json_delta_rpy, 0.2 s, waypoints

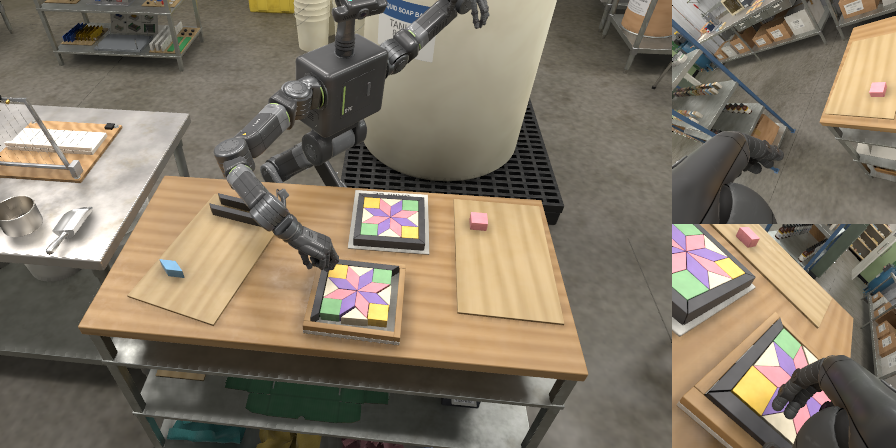R 499 -537 99, 3 0 -100, 70 72 2, 29, tips 15 25 124, 23 69 125, 6 69 126, -10 40 64, -21 39 58. L 266 289 451, 0 0 -100, -100 0 0, 96, tips 15 12 123, 21 -106 124, 4 -106 125, -13 -107 122, -28 -104 102. Base. Camera 1205 -1106 1100, -54 49 -69, 67 74 -1

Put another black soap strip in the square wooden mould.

{"right": {"position": {"x": -37.9, "y": 21.2, "z": 2.8}, "rotation": {"roll": 0.2, "pitch": 0.5, "yaw": 10.8}, "grip": 0.31, "thumb": {"thumb_x": -0.6, "thumb_y": 0.3, "thumb_z": -0.1}, "index": {"index_x": 0.0, "index_y": 1.0, "index_z": 0.0}, "middle": {"middle_x": 0.0, "middle_y": -0.6, "middle_z": -0.1}, "ring": {"ring_x": 0.0, "ring_y": 0.0, "ring_z": 1.3}, "little": {"little_x": 0.4, "little_y": 0.1, "little_z": 0.5}}, "left": {"position": {"x": -0.8, "y": -0.3, "z": 0.2}}, "base": {"forward": 0.1, "left": 0.1, "turn_left": 0.0}}
